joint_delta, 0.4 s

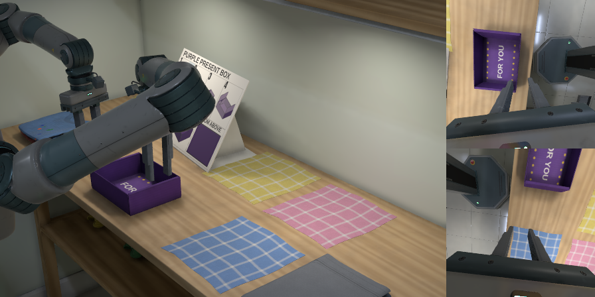R joints 140 52 -124 128 -61 80 -18, 434 -269 982, -2 0 -100, 99 -13 -2, 40. L joints 115 24 -95 121 -69 79 11, 448 28 962, 1 -8 -100, -99 -11 0, 40. Torso joints 564. Base. Camera -564 -1524 1754, 64 65 -41, 71 -71 -3

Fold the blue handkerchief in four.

L494501514511501503455500 B500500500
